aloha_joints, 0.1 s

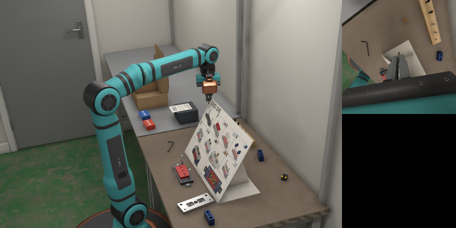R joints -37 -9 100 0 89 126, 462 300 251, 1 0 -100, 100 2 1, 5. Base. Camera 360 -1512 1108, -4 89 -46, 100 1 -6
[-0.645, -0.163, 1.740, -0.007, 1.558, 2.201, 0.04, 0.000, 0.000, 0.000]

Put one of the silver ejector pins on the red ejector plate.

[-0.667, -0.271, 1.869, -0.002, 1.541, 2.222, 0.00, 0.000, 0.000, 0.000]
